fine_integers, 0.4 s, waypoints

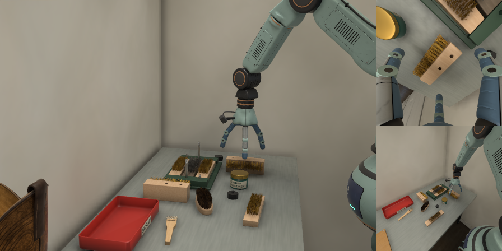R 418 -292 89, 0 0 -100, 11 -99 0, 142, tips 0 -82 147, 71 41 146, -72 41 147. Base. Camera 357 1185 529, 17 -96 -24, -98 -18 1
41830,-29229,8949,31360,1761,71,14210,0,-8214,14675,7147,4112,14598,-7154,4103,14677,0,0,0

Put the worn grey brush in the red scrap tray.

49397,-25392,9953,28524,13159,50,14210,0,-8179,14660,7143,4097,14607,-7124,4122,14607,3,7,0
